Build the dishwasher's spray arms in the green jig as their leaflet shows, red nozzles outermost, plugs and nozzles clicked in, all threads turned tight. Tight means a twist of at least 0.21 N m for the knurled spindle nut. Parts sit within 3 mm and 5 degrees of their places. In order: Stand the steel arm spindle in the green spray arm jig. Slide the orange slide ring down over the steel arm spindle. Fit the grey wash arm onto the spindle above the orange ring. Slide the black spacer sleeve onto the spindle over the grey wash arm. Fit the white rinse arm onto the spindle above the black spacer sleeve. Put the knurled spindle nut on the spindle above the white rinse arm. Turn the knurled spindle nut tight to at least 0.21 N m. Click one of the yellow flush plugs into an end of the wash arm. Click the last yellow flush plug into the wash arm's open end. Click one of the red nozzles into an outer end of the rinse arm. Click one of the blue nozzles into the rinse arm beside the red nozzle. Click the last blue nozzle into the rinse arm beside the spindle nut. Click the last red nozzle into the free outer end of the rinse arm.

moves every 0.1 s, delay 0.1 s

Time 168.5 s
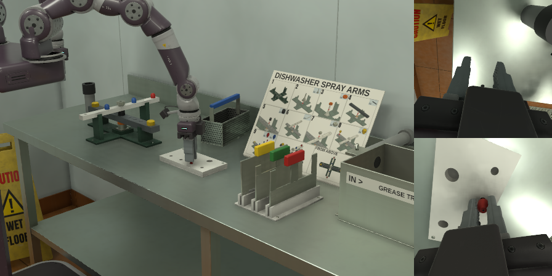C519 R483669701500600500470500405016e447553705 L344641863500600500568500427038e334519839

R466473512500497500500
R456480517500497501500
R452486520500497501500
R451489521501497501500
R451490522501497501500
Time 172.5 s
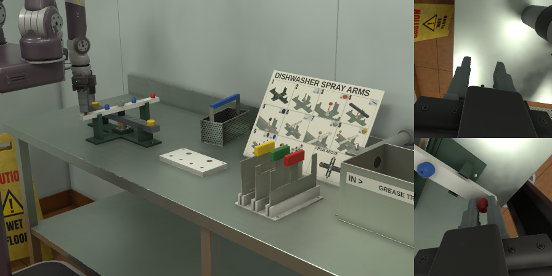C519 R389647768500600500496500400016e386520760 L344641863500600500568500427038e334518840

R500507498
R500508498
R500509498
R500508498
R500507498
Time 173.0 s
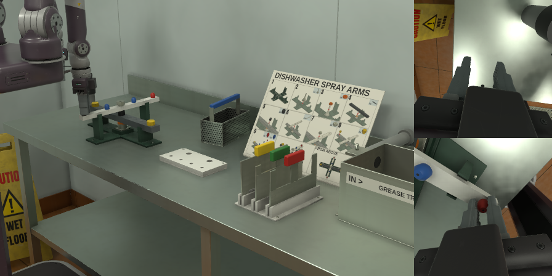C519 R389649768501600500496500400016e386523760 L344641863500600500568500427038e334518840

hold
R500502498
R500498498
R500498498
hold
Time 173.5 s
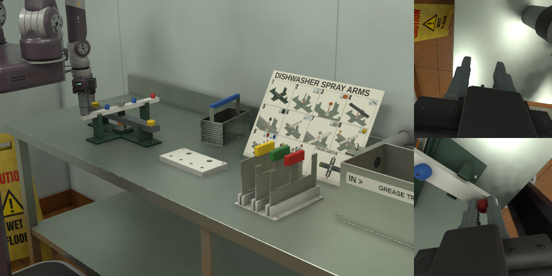C519 R389649768500600500496500400016e386523759 L344641863500600500568500427038e334518840

hold
R500498498500500500514
hold
hold
hold
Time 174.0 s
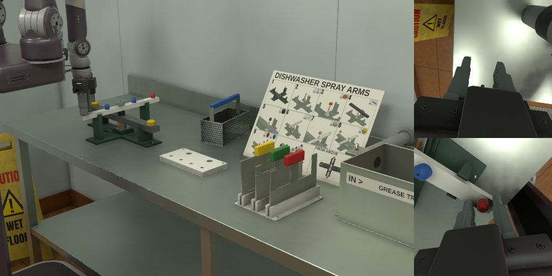C519 R389648768500600500496500400030e386522759 L344641863500600500568500427038e334518839

hold
hold
R499500499
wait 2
Re501499503
R500499500
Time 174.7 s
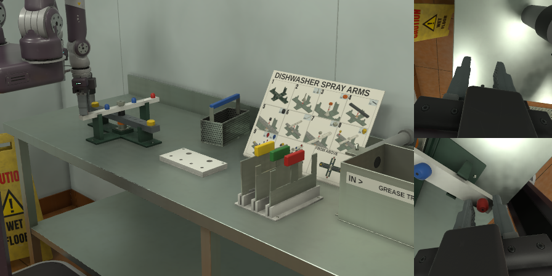C519 R389649768500600500496500400030e386522760 L344641863500600500568500427038e334518840

R499499500501500501500e506498517 Le499502496
Re508498525 Le498502495
hold
R500500499
Re505501520
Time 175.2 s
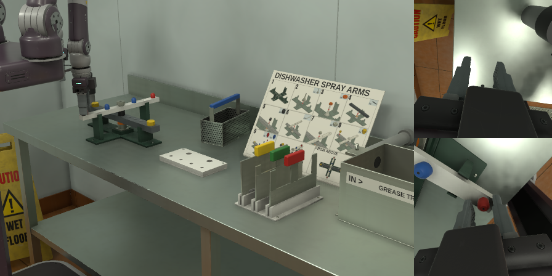C519 R389648768500600500496500400030e388522767 L344641863500600500568500427038e334519839

hold
Re505501522
R500497499500500500540 L500499499500500500540
R500488499500500500540 L500499499500500500540
R500476499500500500540 L500499499500500500540
